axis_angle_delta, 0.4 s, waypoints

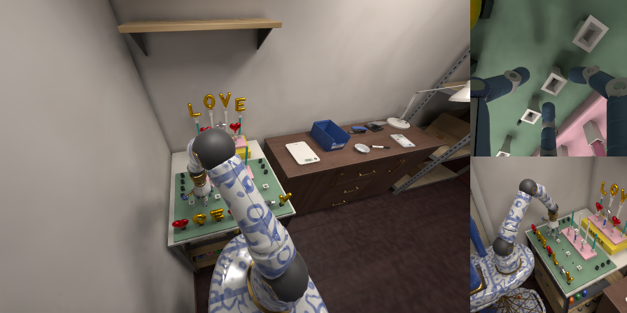R 472 183 68, 0 0 -100, 100 0 0, 52, tips 0 -33 147, 30 17 147, -29 17 147. Base. Head -14 45. Camera 18 131 813, 69 -17 -71, -24 -97 0

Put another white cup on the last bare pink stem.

position: 0.0 0.1 -3.9; rotation: -0.01 -0.01 -1.00 0.4; gripper: 4.5; thumb: 0.0 0.2 0.0; index: -0.3 -0.2 0.0; middle: 0.2 -0.1 0.0
base: 0.0 0.0 0.0
